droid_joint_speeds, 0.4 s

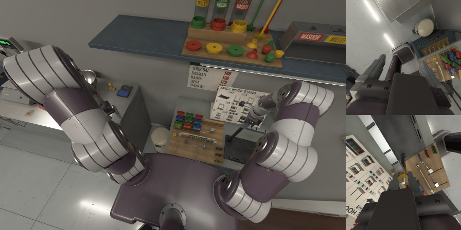R joints 19 36 27 83 0 34 93, 472 -331 285, 0 0 -100, -93 38 -1, 27. L joints 50 3 29 115 0 34 -1, 254 421 392, 0 1 -100, 76 -65 0, 94. Torso joints 970. Base. Camera 10 16 982, 52 13 -85, 24 -97 0

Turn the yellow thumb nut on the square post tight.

[0.00, 0.01, 0.00, -0.01, 0.00, 0.00, 0.00, 0.57, 0.00, 0.00, 0.00, 0.00, 0.00, 0.00, 0.00, 0.00, 0.000, 0.000, 0.000, 0.000]
